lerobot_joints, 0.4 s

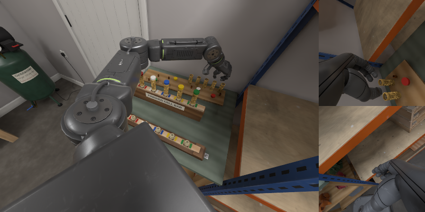R joints 110 126 -131 125 -76 57 -140, 264 -330 105, -14 87 -48, 76 -21 -62, 81, tips 13 -10 103, 18 89 104, 3 90 105, -11 90 102, -24 88 86. L joints 81 54 -84 86 79 -47 -26, 639 275 183, 30 24 -92, -62 79 1, 20, tips 12 -23 105, 20 -55 105, 6 -55 105, -9 -34 55, -18 -33 50. Torso joints 791. Base. Head 53 53. Camera 97 59 593, 36 49 -80, 80 -60 0
{"right_j1.pos": 110.5, "right_j2.pos": 126.5, "right_j3.pos": -131.3, "right_j4.pos": 125.5, "right_j5.pos": -75.7, "right_j6.pos": 56.6, "right_j7.pos": -140.5, "right_grip.pos": 100, "right_thumb_x.pos": 12.5, "right_thumb_y.pos": -10.3, "right_thumb_z.pos": 103.3, "right_index_x.pos": 17.7, "right_index_y.pos": 89.0, "right_index_z.pos": 104.3, "right_middle_x.pos": 3.3, "right_middle_y.pos": 89.6, "right_middle_z.pos": 105.3, "right_ring_x.pos": -10.5, "right_ring_y.pos": 89.9, "right_ring_z.pos": 102.2, "right_little_x.pos": -23.7, "right_little_y.pos": 87.8, "right_little_z.pos": 85.8, "left_j1.pos": 80.9, "left_j2.pos": 54.4, "left_j3.pos": -83.5, "left_j4.pos": 86.1, "left_j5.pos": 78.5, "left_j6.pos": -46.7, "left_j7.pos": -25.8, "left_grip.pos": 24, "left_thumb_x.pos": 12.4, "left_thumb_y.pos": -23.1, "left_thumb_z.pos": 104.8, "left_index_x.pos": 19.8, "left_index_y.pos": -55.4, "left_index_z.pos": 105.0, "left_middle_x.pos": 5.6, "left_middle_y.pos": -55.2, "left_middle_z.pos": 104.8, "left_ring_x.pos": -8.7, "left_ring_y.pos": -33.7, "left_ring_z.pos": 55.0, "left_little_x.pos": -18.2, "left_little_y.pos": -32.8, "left_little_z.pos": 49.8, "t1.pos": 790.6, "forward.pos": 0.0, "left.pos": 0.0, "turn_left.pos": 0.0, "pan.pos": 53.4, "tilt.pos": 52.7}

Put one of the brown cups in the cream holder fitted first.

{"right_j1.pos": 110.5, "right_j2.pos": 126.6, "right_j3.pos": -131.5, "right_j4.pos": 125.4, "right_j5.pos": -75.7, "right_j6.pos": 56.5, "right_j7.pos": -140.7, "right_grip.pos": 100, "right_thumb_x.pos": 12.5, "right_thumb_y.pos": -10.3, "right_thumb_z.pos": 103.3, "right_index_x.pos": 17.8, "right_index_y.pos": 89.0, "right_index_z.pos": 104.3, "right_middle_x.pos": 3.3, "right_middle_y.pos": 89.6, "right_middle_z.pos": 105.3, "right_ring_x.pos": -10.6, "right_ring_y.pos": 89.9, "right_ring_z.pos": 102.2, "right_little_x.pos": -23.7, "right_little_y.pos": 87.8, "right_little_z.pos": 85.8, "left_j1.pos": 75.1, "left_j2.pos": 38.4, "left_j3.pos": -86.9, "left_j4.pos": 66.0, "left_j5.pos": 68.9, "left_j6.pos": -35.6, "left_j7.pos": -24.6, "left_grip.pos": 24, "left_thumb_x.pos": 12.3, "left_thumb_y.pos": -23.2, "left_thumb_z.pos": 104.8, "left_index_x.pos": 20.3, "left_index_y.pos": -55.4, "left_index_z.pos": 105.0, "left_middle_x.pos": 5.6, "left_middle_y.pos": -55.4, "left_middle_z.pos": 104.9, "left_ring_x.pos": -8.8, "left_ring_y.pos": -33.6, "left_ring_z.pos": 55.0, "left_little_x.pos": -17.5, "left_little_y.pos": -32.8, "left_little_z.pos": 49.1, "t1.pos": 791.8, "forward.pos": -0.1, "left.pos": 0.2, "turn_left.pos": 0.0, "pan.pos": 53.4, "tilt.pos": 52.7}
